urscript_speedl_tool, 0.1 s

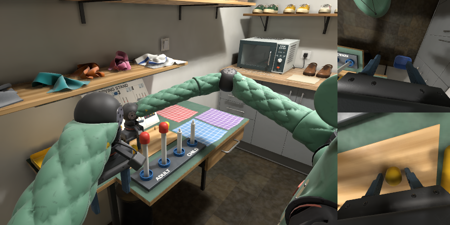R -178 624 908, 0 100 0, -67 0 -74, 59. L -132 383 370, 0 100 0, -68 0 -74, 71. Base. Camera 645, 0 42 91, 100 0 0

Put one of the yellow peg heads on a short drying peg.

speedl(in_tool([0.003, 0.003, 0.006, 0.00, 0.00, 0.00]), a=5) # right
rq_move(210) # right
speedl(in_tool([0.000, 0.000, 0.000, 0.00, 0.00, 0.00]), a=5) # left
rq_move(91) # left
set_base([0.000, 0.000, 0.00])
